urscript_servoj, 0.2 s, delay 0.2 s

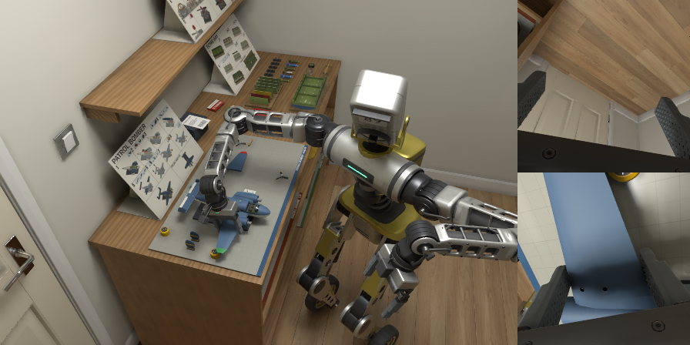R joints 84 63 -97 99 -80 77 2, 412 -278 60, -12 22 -97, 51 -82 -25, 69. L joints -8 107 29 128 111 -76 14, 358 282 271, 29 -17 -94, 50 86 0, 110. Torso joints 387. Base. Camera 951 564 1228, -47 -58 -67, -76 65 -3
servoj([1.4585, 1.1009, -1.6863, 1.7335, -1.3944, 1.3401, 0.0301]) # right
rq_move(95) # right
servoj([-0.1401, 1.8674, 0.5021, 2.2287, 1.9358, -1.3232, 0.2526]) # left
rq_move(0) # left
set_torso([0.387])
set_base([0.000, 0.000, 0.0000])

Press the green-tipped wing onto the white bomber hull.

servoj([1.4657, 1.1072, -1.6868, 1.7442, -1.4064, 1.3560, 0.0408]) # right
rq_move(107) # right
servoj([-0.1380, 1.8699, 0.5043, 2.2292, 1.9388, -1.3247, 0.2542]) # left
